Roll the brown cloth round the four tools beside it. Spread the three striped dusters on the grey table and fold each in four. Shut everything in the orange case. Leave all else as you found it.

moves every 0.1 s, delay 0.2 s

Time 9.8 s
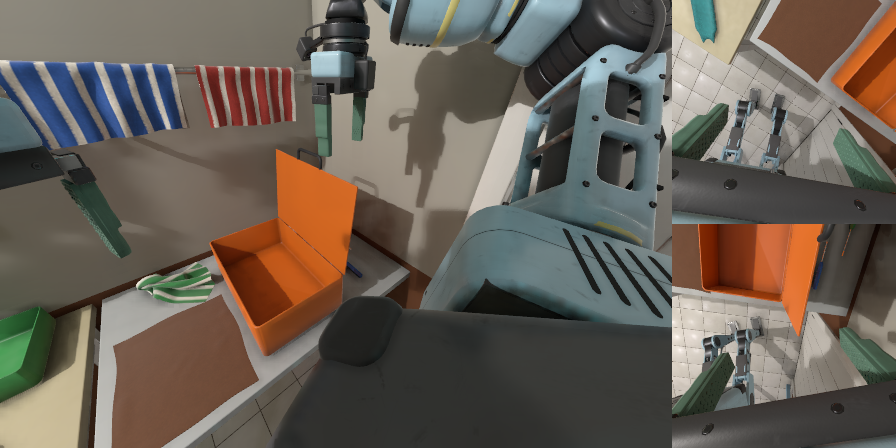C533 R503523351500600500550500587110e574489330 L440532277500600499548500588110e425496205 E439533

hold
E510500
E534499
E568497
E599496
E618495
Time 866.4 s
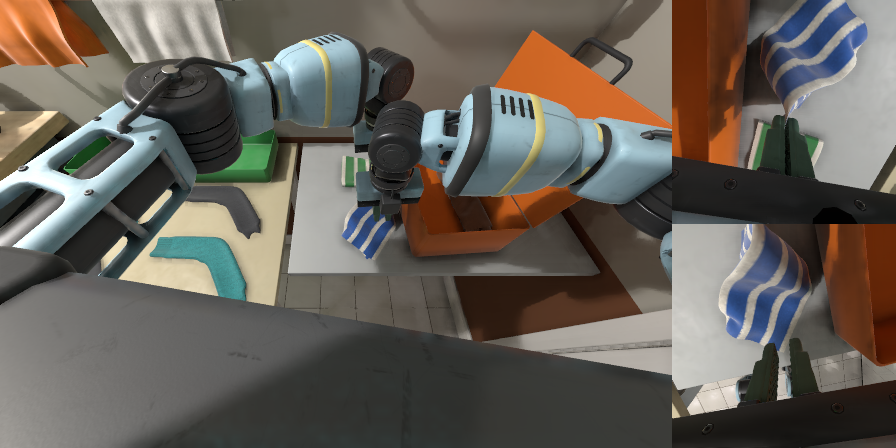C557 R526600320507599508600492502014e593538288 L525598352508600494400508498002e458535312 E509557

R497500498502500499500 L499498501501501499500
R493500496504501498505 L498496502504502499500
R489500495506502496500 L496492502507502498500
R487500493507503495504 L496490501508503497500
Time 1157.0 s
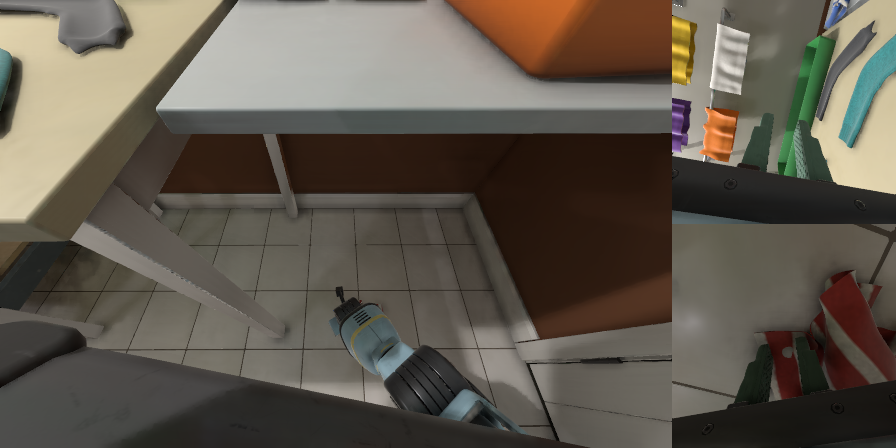C557 R509714287496600508587499549026e534597243 L393477273518507598500600493023e360538184 E509557

hold
hold
hold
R501501498e505505495
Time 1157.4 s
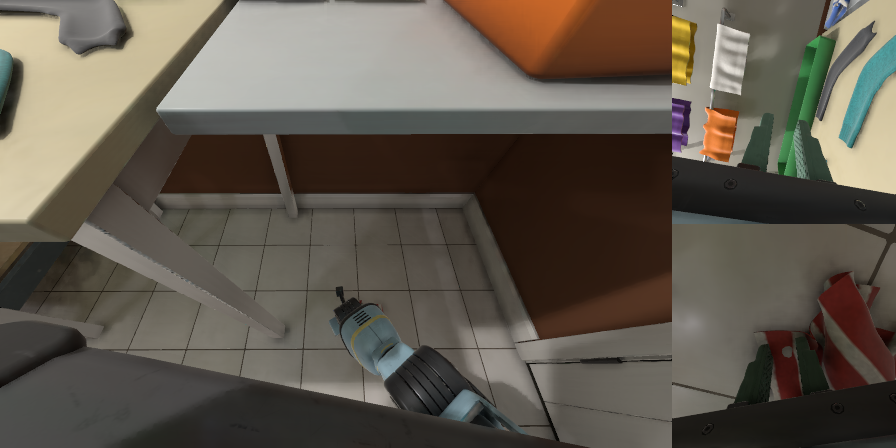C557 R509714288497600509587499549026e534597243 L393477273518507598500600493023e360538184 E509557

R501501497499500500500e507507492
R502502496e507507491
R502501497e508508490
R503501494499499500500e509508489
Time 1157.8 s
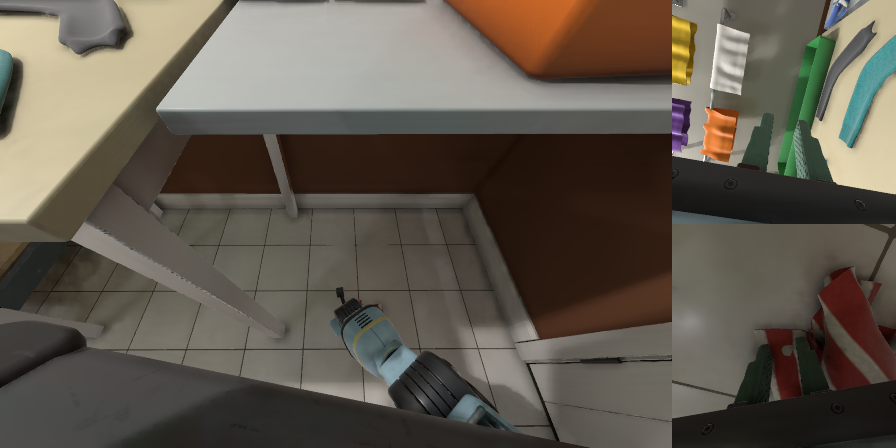C557 R509714287496600508587499549026e536599240 L393477273518507598500600493023e360538184 E509557

R503501494e507507490
R504501494499500500500
R504500493498500499500
R504500493498500499500
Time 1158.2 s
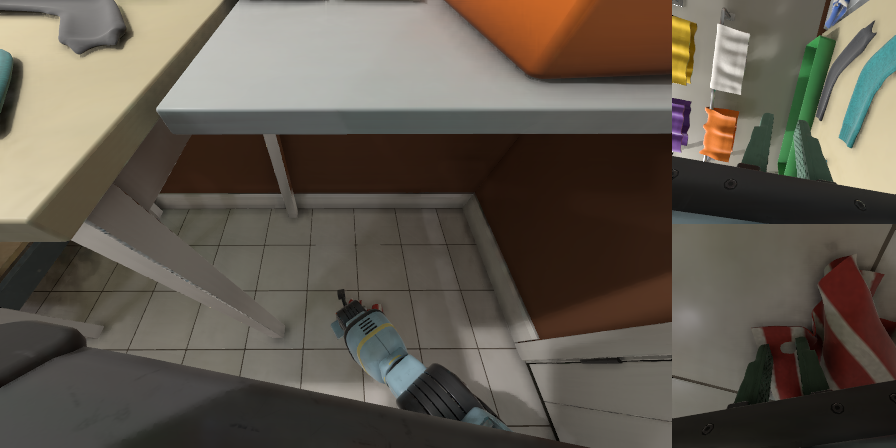C557 R510714284496600506587500550026e539603236 L393477273518507598500600493023e360538184 E509557

R504501494498500499500
R504501495
R503500495499500499500
hold
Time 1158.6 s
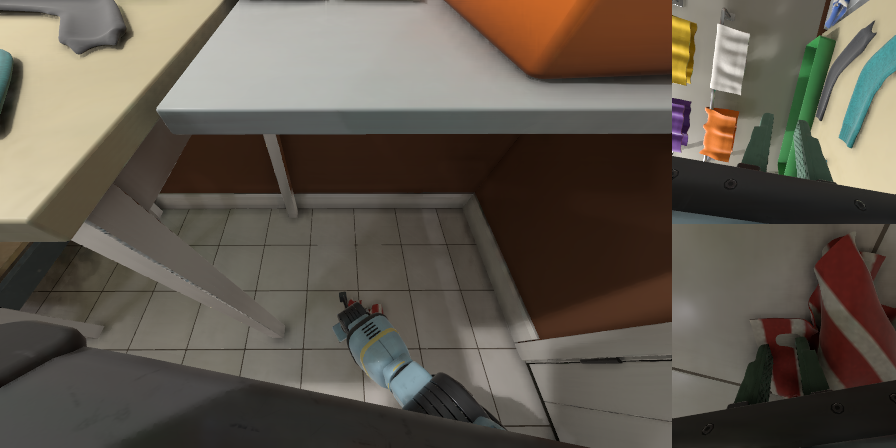C557 R512714282498600504586500550026e541604233 L393477273518507598500600493023e360538184 E509557

hold
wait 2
R500501500
R500502500
R500502500
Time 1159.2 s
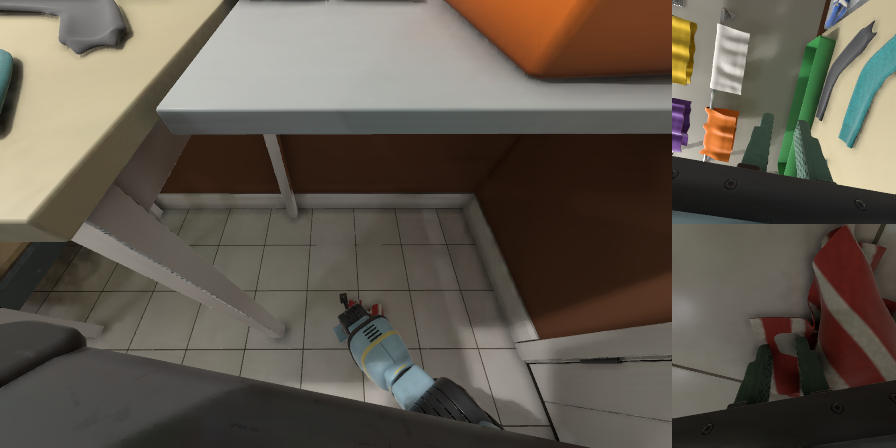C557 R512715281498600503586500550026e541605233 L393477273518507598500600493023e360538184 E509557

R500503499
hold
R500502499
R500501499
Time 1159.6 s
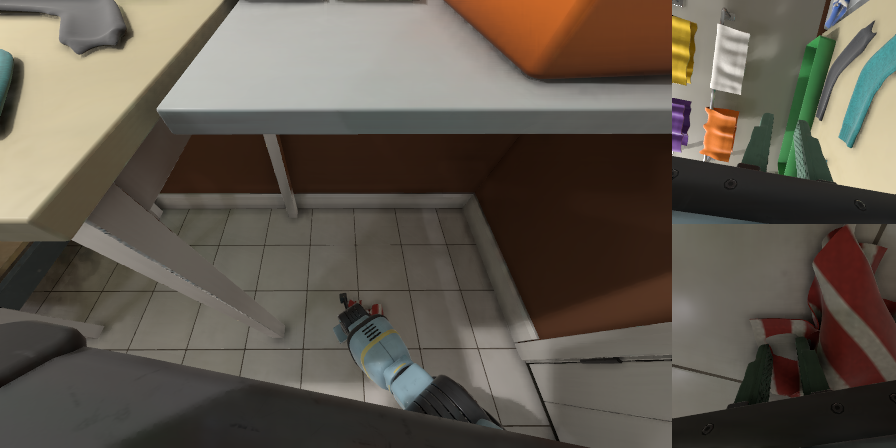C557 R512715281498600503586500550026e541605233 L393477273518507598500600493023e360538184 E509557

R500501499500500500496
hold
R501502500
hold
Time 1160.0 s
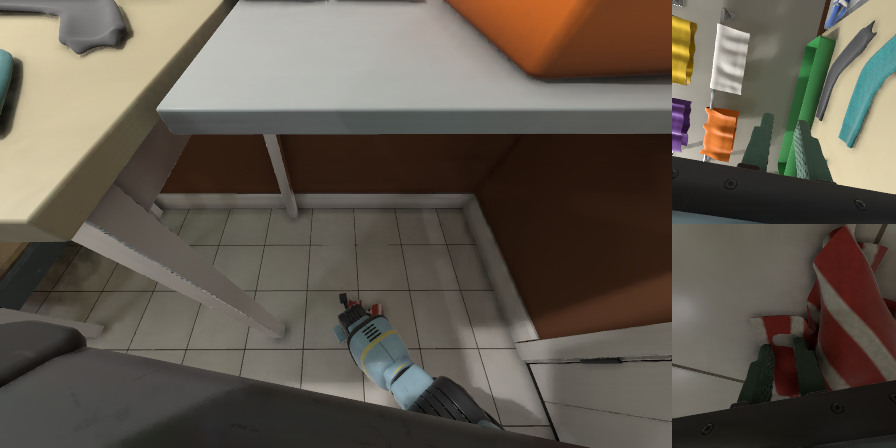C557 R512715281498600503586500550022e541605233 L393477273518507598500600493023e360538184 E509557

R501502500500500500494
hold
R501502499500501500496
hold
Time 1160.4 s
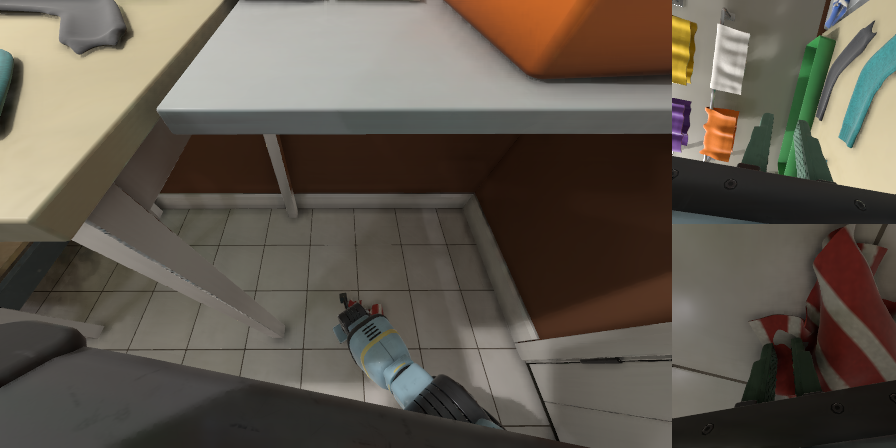C557 R512715281498600503586500550017e541604233 L393477273518507598500600493023e360538184 E509557

R501502499500500500495
hold
hold
R501502499500500500497
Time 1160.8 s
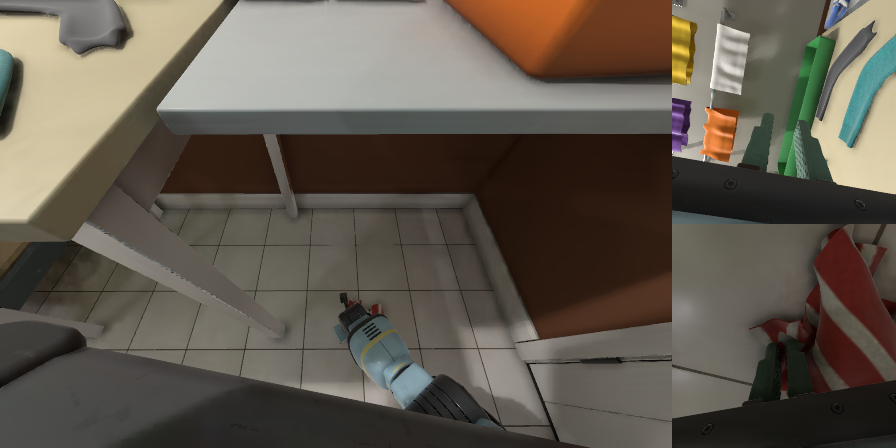C557 R512715281498600503587500550008e541604233 L393477273518507598500600493023e360538184 E509557

hold
R501502499500500500505
R501503499500500500495
hold
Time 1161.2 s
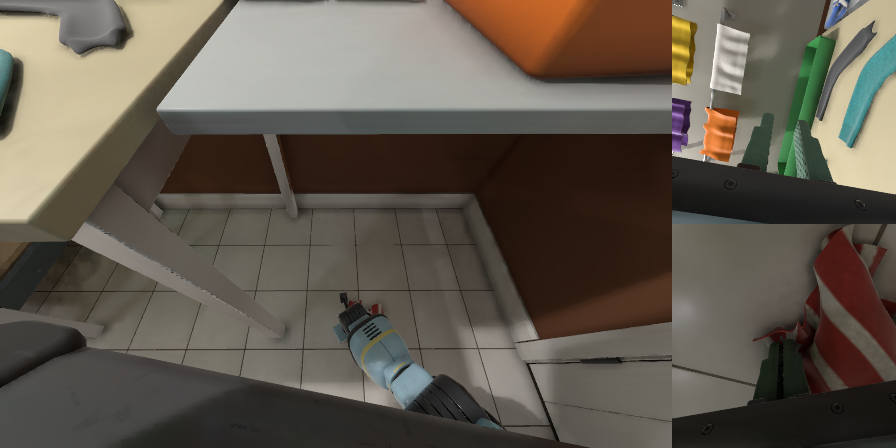C557 R512715281498600503587500550005e541604233 L393477273518507598500600493023e360538184 E509557

R500502498
hold
hold
hold
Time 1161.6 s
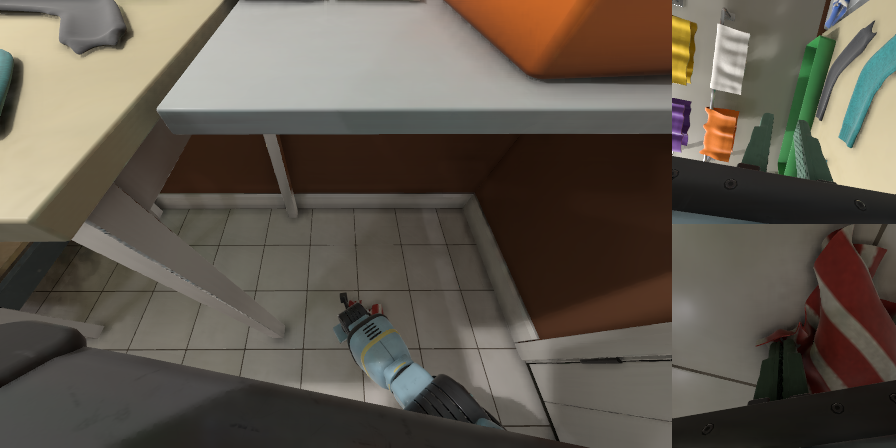C557 R512715281498600503587500550002e541604233 L393477273518507598500600493023e360538184 E509557

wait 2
R501498500
R502495499501500500500
R502489499502500500500
R502483500502500501500
R502480501502500501500
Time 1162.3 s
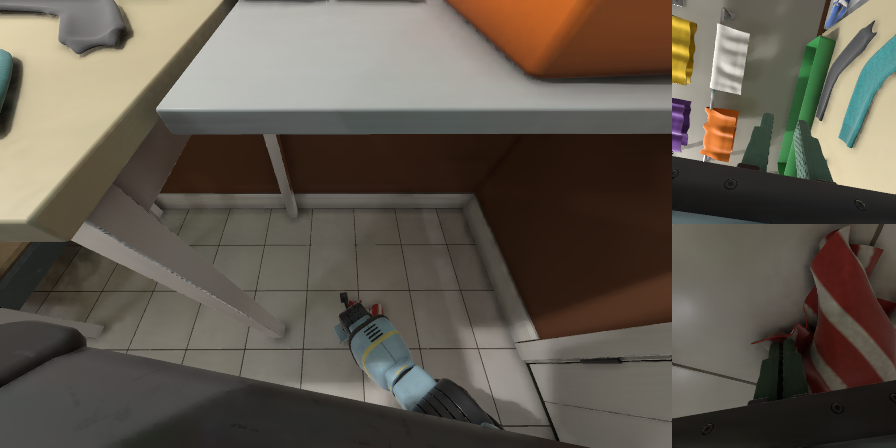C557 R513713281498600504587500550002e545607228 L393477273518507598500600493023e360538184 E509557

R502479500502500501500
R503477500502500501500
R504476500503500501500
R507475500503499502500
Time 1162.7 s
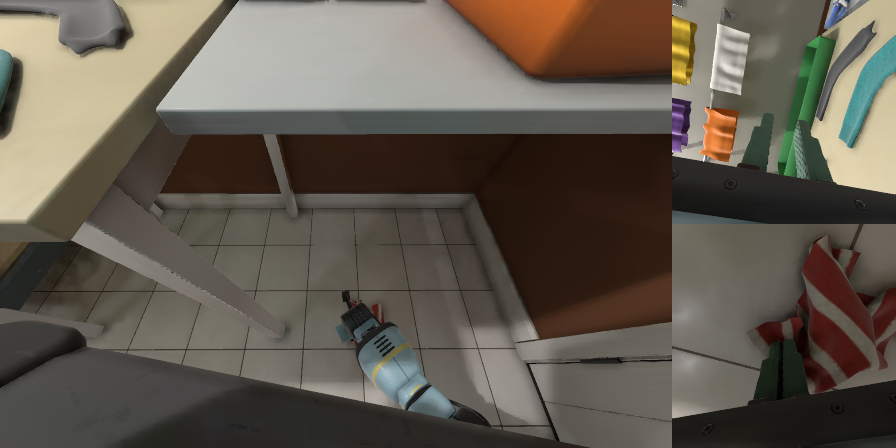C557 R513704280496600507587500550002e552611219 L393477273518507598500600493023e360538184 E509557

R511472501504497503500
R515469501504495503500
R518468501504494503500
R518468501505494504500
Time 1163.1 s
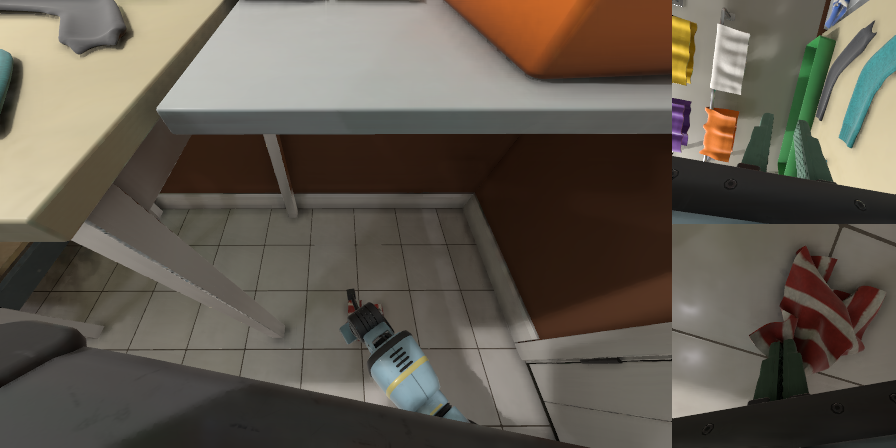C557 R517692280492599512585500553002e561613211 L393477273518507598500600493023e360538184 E509557

R518467501505494504500e531498487
R518467501505494503500e531496490
R518467501505494504500
R519466500505494504500
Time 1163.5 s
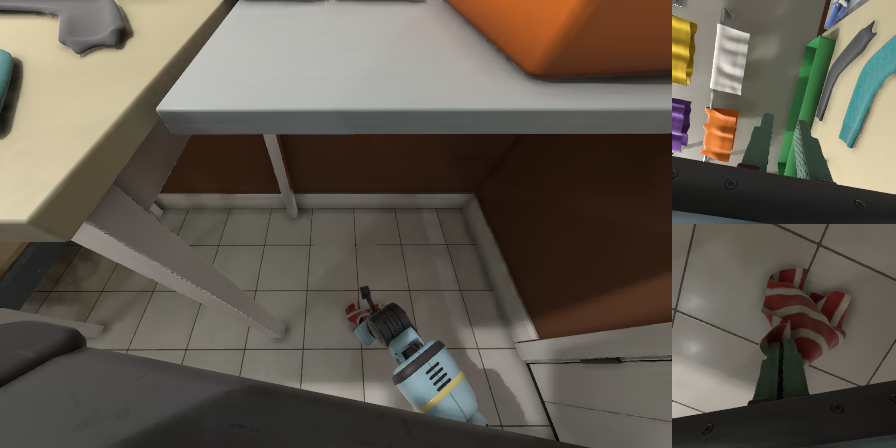C557 R524677280486597518580500560002e574612205 L393477273518507598500600493023e360538184 E509557

R520466499505494504500
R521466497504494505500
R523466496504494505500
R524465496505494505500
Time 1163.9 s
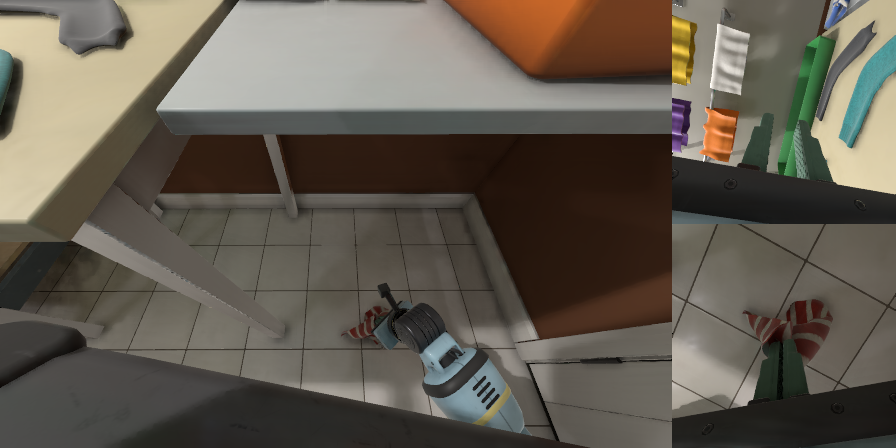C557 R533663279479595524574500567002e586609200 L393477273518507598500600493023e360538184 E509557

R523465495505494506500
R523465496505495506500
R523466496505495506500
R522467495505494505500
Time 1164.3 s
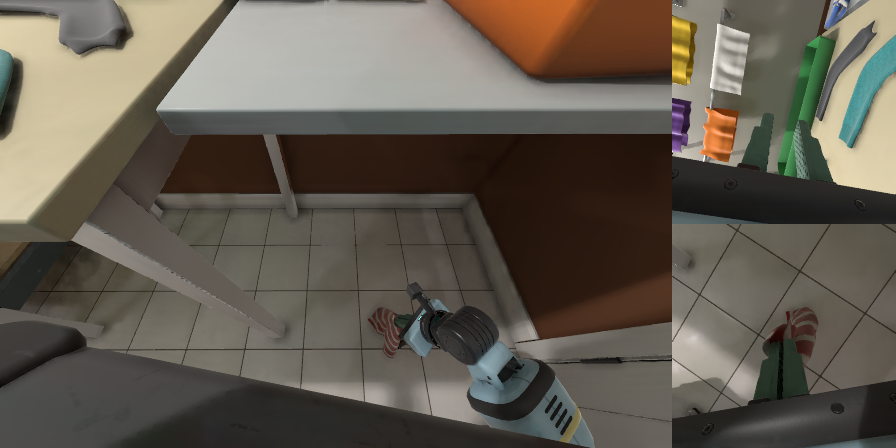C557 R542647277469591528568500574002e600602195 L393477273518507598500600493023e360538184 E509557

R520469495505495505500
R515476497504496504500
R510485498502497502500
R505493499
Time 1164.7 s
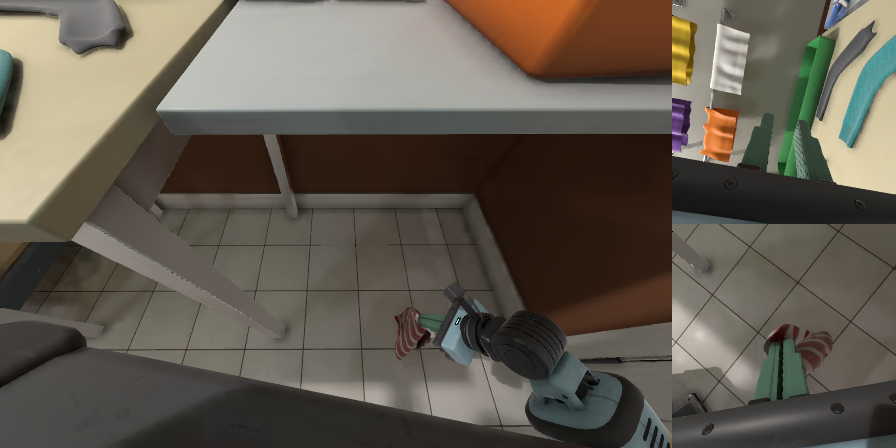C557 R551633274460586532562500578002e612593190 L393477273518507598500600493023e360538184 E509557

hold
hold
hold
hold
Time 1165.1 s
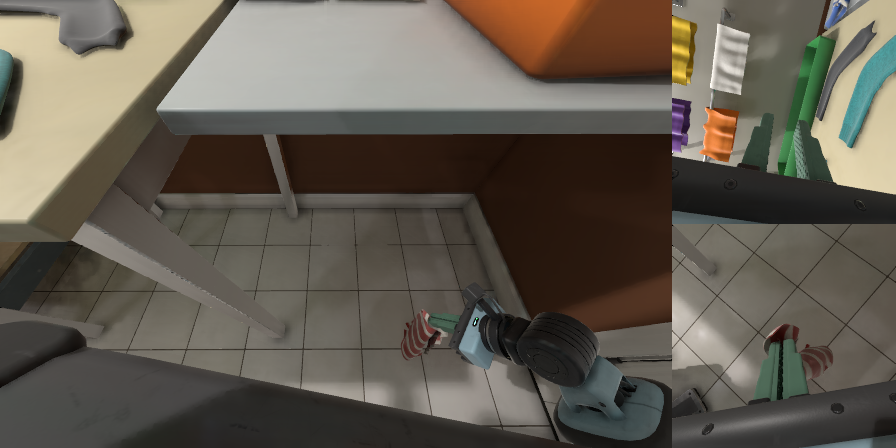C557 R553630274459586532560500580002e614591190 L393477273518507598500600493023e360538184 E509557

hold
hold
hold
hold
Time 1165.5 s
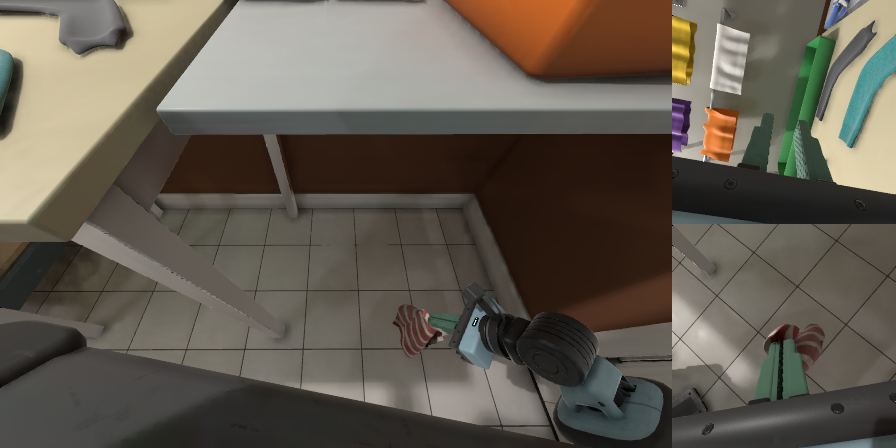C557 R553631274459586532561500580002e614591190 L393477273518507598500600493023e360538184 E509557

R500498500 L500498500
R500496500e504494501 L500495500e499495500
R500492500e505490502 L500492500e499492500
R500488500e504488502 L500489500e499489500
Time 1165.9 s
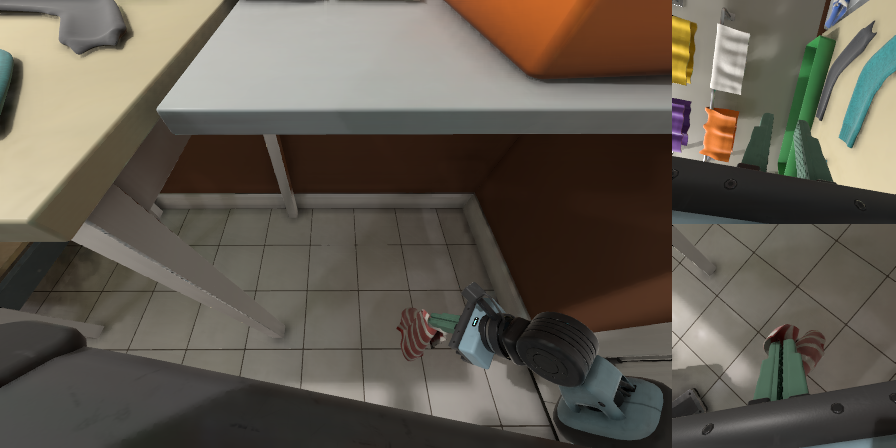C557 R553630274459586532561500580002e615591190 L393477273518507598500600493023e360537184 E509557

R500485500e504487501 L500486499e498485500
R500481500e503484501 L500482499e497482500
R500478501e503480501 L500478499e497478500
R500475501e503477501 L500474499e497474499
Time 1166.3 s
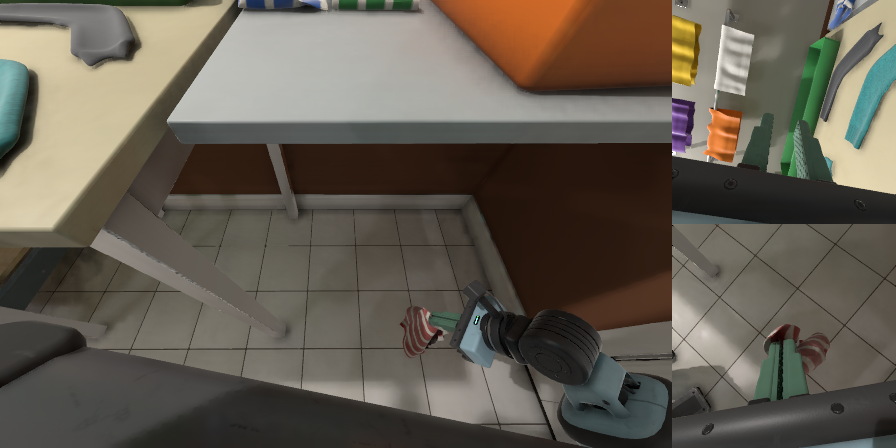C557 R553629274459586532561500580002e616589192 L393476274518507598500600493023e359535185 E509557

R500472500501500501500e503476501 L500472499e496472499
R500473500e503477501 L500473499e496474500
R500476501e501479501 L500477499501500500500e497477499
R500479500e499479501 L499479499e498479497
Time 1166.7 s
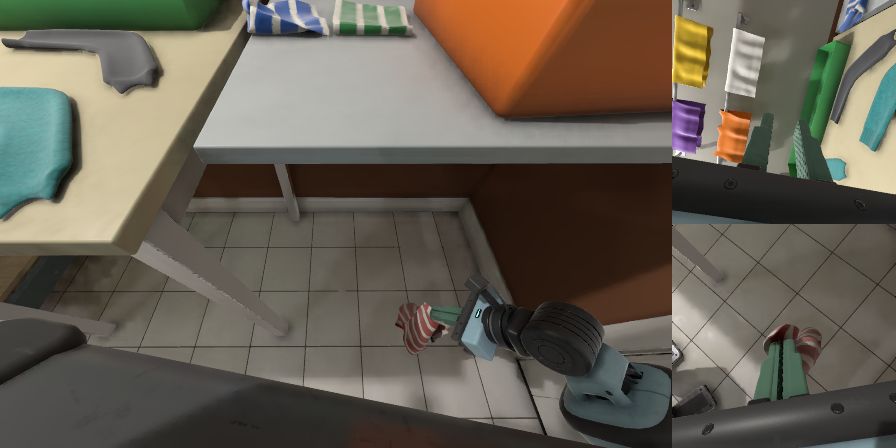C557 R554626277458585532561499579002e618588195 L394473276518507598500600493023e358532188 E509557

R500479500e499478500 L500479499e498478496
R500479500e499477500 L500479500e498476496
R500478500e499477500 L500479500e498476496
R500479500e499478499 L500480500e498477496
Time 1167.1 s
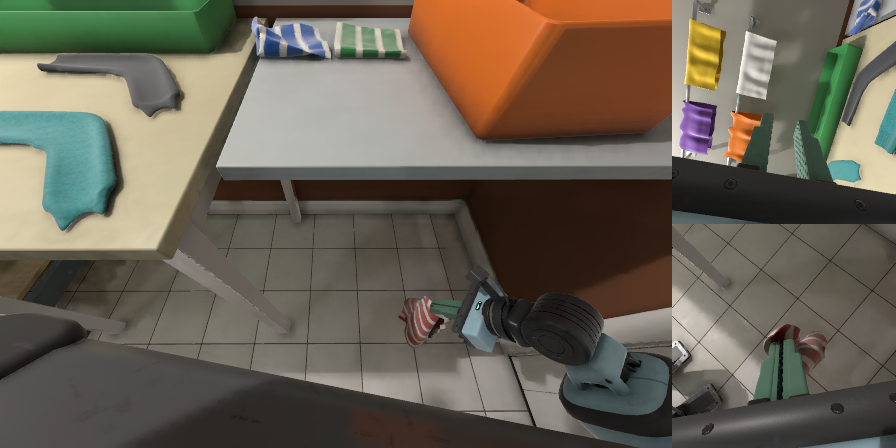C557 R554626281458585532561499579002e618588198 L394473279518506598500600494023e358532190 E509557

R500480500e498478499 L500481500e498478496
R500479501e498477499 L500479500e498477496
R500478501e499476500 L500478500e498475496
R500478500e499476499 L500478500e498475495
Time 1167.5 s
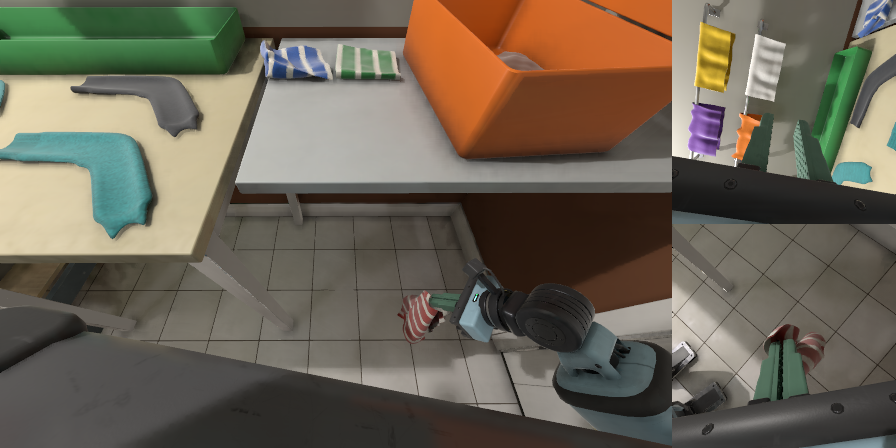C557 R555628284458585532561499580002e618589202 L395475283518506598500600494023e357532192 E509557

R500480500e498477498 L500480500e499476495
R499479500e498477499 L500479500e498475495
R500479500e499477499 L500479500e498476496
R500480500e499477499 L500480500e498477496
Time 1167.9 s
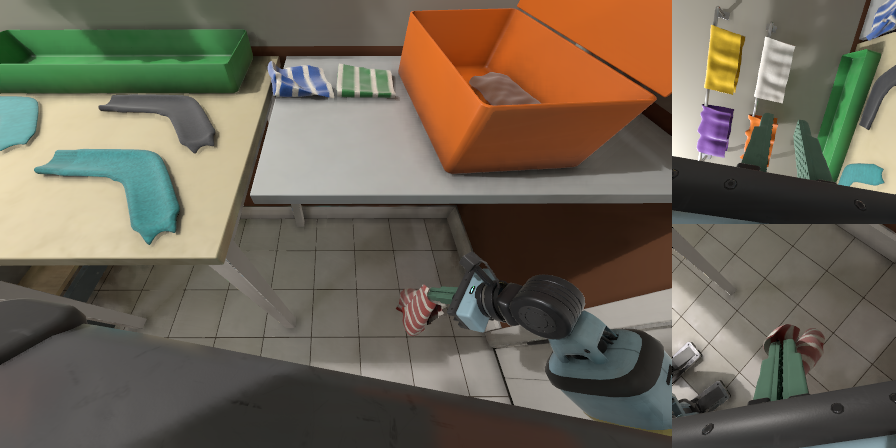C557 R556630289458585532561499579002e618590205 L395477287518506598500600494023e357533194 E509557

R500479500e499478499 L500479500e498476496
R500479500e499478499 L500479500e498476497
R500478500e500478500 L500478500e498476498
R500479500e500478500 L500479500e498476498
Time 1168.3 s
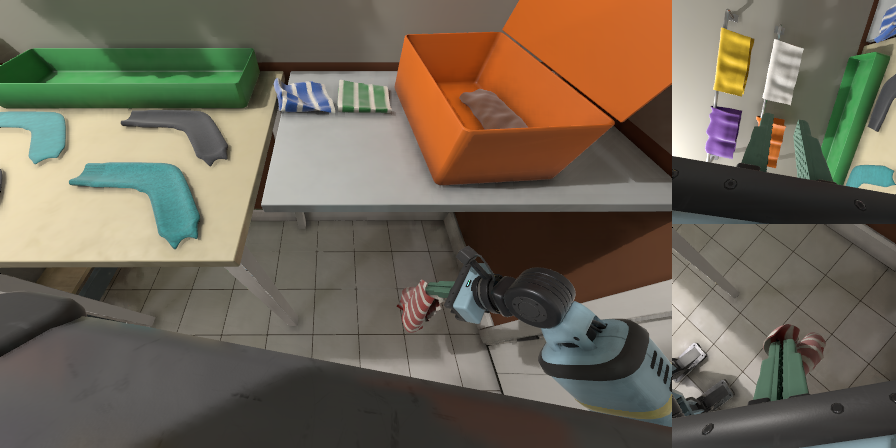C557 R556631292458585533561499579002e618591209 L396478290518506598500600494023e357533196 E509557

R500480500e500479500 L500480501e499477497
R500482500e499480499 L500481501e499479497
R500480500e499479500 L500480500e499478498
R500479500e500478500 L500479500e499477499
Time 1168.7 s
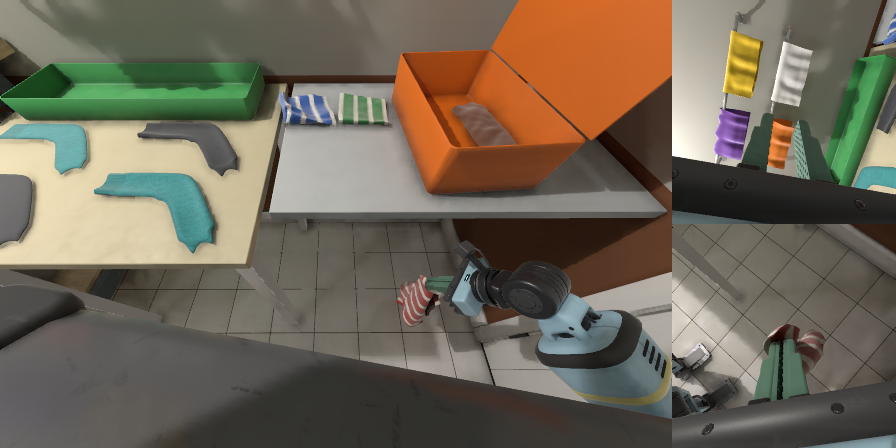C557 R557632295459585532561499579002e619591212 L396479293518506598500600494023e357532198 E509557

R500480500e500479500 L500480500e499477498
R500480500e500480500 L500480501e499478498
R500479500e500480500 L500479501e499478499
R500480500e500480500 L500480500e499479500
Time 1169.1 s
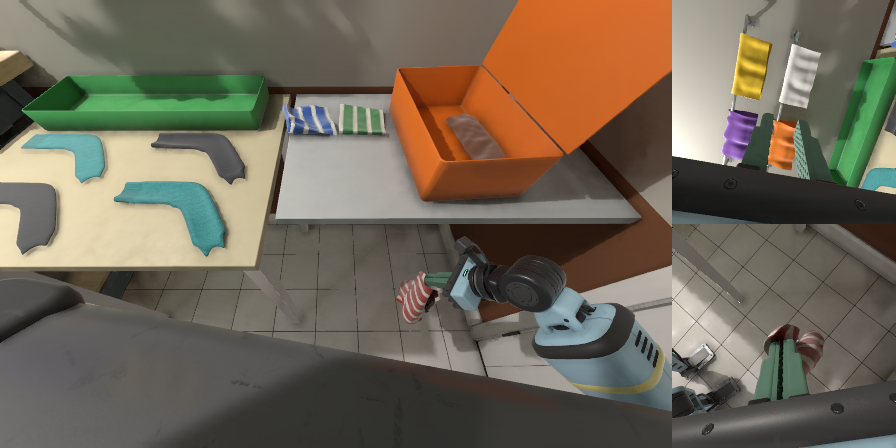C557 R557633298459585532561499579002e619592214 L397480296518506598500600494023e356532200 E509557

R500480500e500479500 L500480500e499479499
R500479500e500478500 L500479500e499477498
R500478500e501478501 L500478500e499476499
R500479500e501479501 L500479500e499477499
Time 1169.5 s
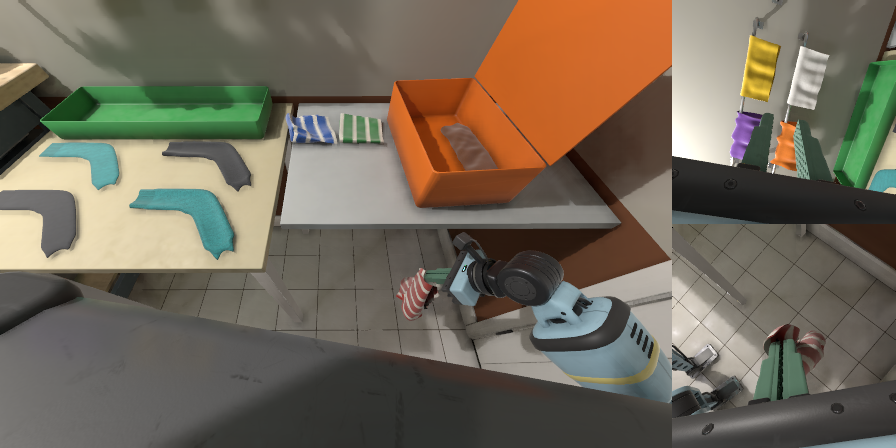C557 R557633300459585532561499579002e619592216 L397480299518506598500600494023e356531202 E509557

R500480500e500480500 L500480500e499478499
R500479500e500478500 L500479500e499477499
R500478500e500477500 L500479500e499476498
R500480500e500477500 L500481501e499476496
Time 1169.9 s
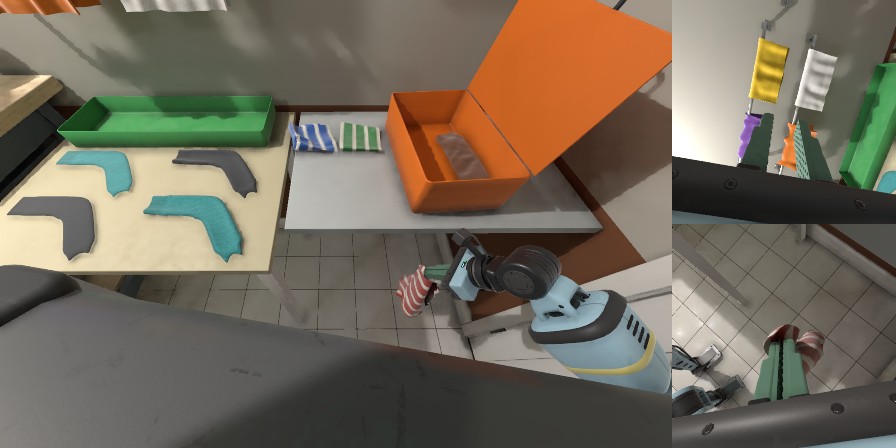C557 R558633303459585532561499579002e620591219 L397480301518506598500600494023e356531204 E509557

R500484500e499479499 L501484501e500478494
R500487500e499481499 L500487500e500481494
R499491499e499487499 L500491500e500486495
R500495499e500492500 L500494501499500500500e500490497
